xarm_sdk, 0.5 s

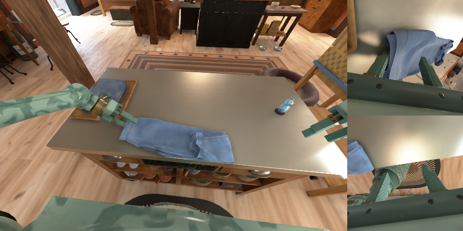R 353 -399 1085, 1 18 -98, 0 -98 -18, 66. L 428 230 947, -1 -71 -71, 0 -71 71, 61. Base. Head 6 52. Camera 130 8 1405, 62 6 -78, 10 -100 0
right.set_servo_cartesian([352.8, -398.5, 1084.6, -169.8, -0.5, -0.3])
right.set_gripper_position(507)
left.set_servo_cartesian([428.4, 229.6, 947.5, 134.9, 0.3, -0.5])
left.set_gripper_position(470)
base.move(0.0, 0.0, 0.0)
head.move(5.6, 51.5)

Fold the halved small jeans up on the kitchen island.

left.set_servo_cartesian([428.3, 215.7, 947.5, 134.7, 0.3, -0.4])
base.move(-0.1, 0.1, 0.0)
